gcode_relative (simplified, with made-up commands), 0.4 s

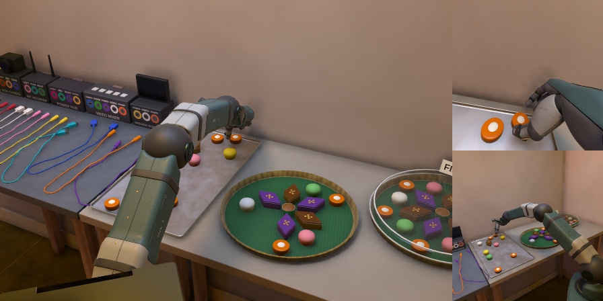R 750 -396 45, 43 13 -89, 51 -85 12, 30, tips 15 16 124, 15 78 125, 6 44 74. Base. Camera -579 -85 849, 82 -17 -54, -22 -97 -3

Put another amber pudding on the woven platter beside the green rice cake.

G91 G1 X0.3 Y0.1 Z-16.8 A0.0 B0.0 C0.0 S21.9
M100 (thumb) 0.9 6.3 0.0
M100 (index) 0.0 -5.2 0.0
